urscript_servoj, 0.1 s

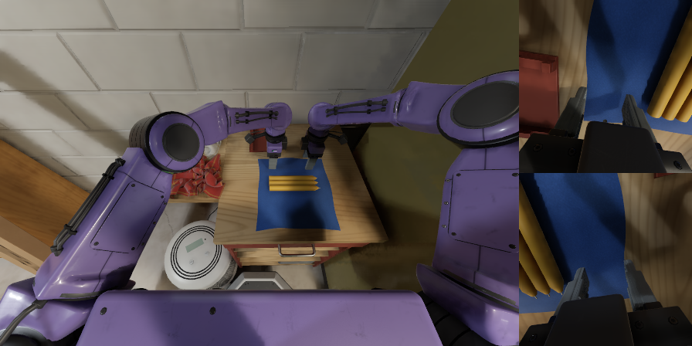R joints 127 15 24 85 -20 -61 -46, 568 -195 875, 0 0 -100, 100 0 0, 52. L joints 113 -16 36 54 -8 -76 -26, 569 -52 876, 0 0 -100, -100 1 0, 52. Torso joints 705. Base. Head 0 54. Camera 123 0 1411, 58 0 -81, 0 -100 0
servoj([2.2154, 0.2642, 0.4202, 1.4803, -0.3440, -1.0677, -0.8006]) # right
rq_move(114) # right
servoj([1.9782, -0.2779, 0.6204, 0.9475, -0.1479, -1.3227, -0.4588]) # left
rq_move(114) # left
set_torso([0.705])
set_base([0.000, 0.000, 0.0000])
set_head([-0.0013, 0.9487])

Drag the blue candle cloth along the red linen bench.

servoj([2.2108, 0.2640, 0.4165, 1.4889, -0.3514, -1.0521, -0.8012]) # right
servoj([1.9738, -0.2790, 0.6158, 0.9586, -0.1546, -1.3051, -0.4603]) # left
set_base([0.000, 0.000, 0.0001])
set_head([-0.0013, 0.9461])
